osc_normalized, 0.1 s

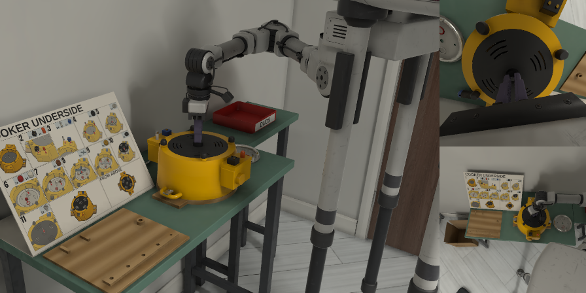R 522 248 913, 0 0 -100, -71 70 0, 9. Base. Camera -461 1044 1447, 68 -61 -41, -65 -76 4

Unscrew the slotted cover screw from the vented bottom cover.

[0.000, 0.000, 0.000, 0.000, -0.001, 0.301, 0.65, 0.000, 0.000, 0.000]
